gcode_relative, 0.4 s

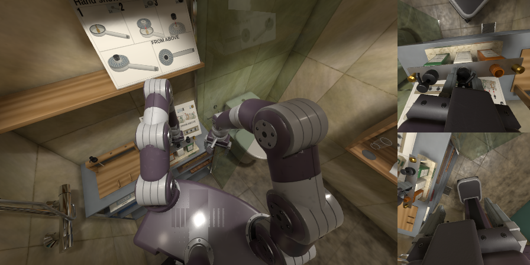R 346 55 354, 0 0 -100, 0 -100 0, 94. L 389 316 172, 0 -1 -100, -58 81 -1, 32. Base. Camera 10 26 959, 54 20 -82, 35 -94 0

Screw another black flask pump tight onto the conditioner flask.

T2 G91 G1 X-0.4 Y0.2 Z-0.2 A0.3 B0.3 C-1.6 S0.0
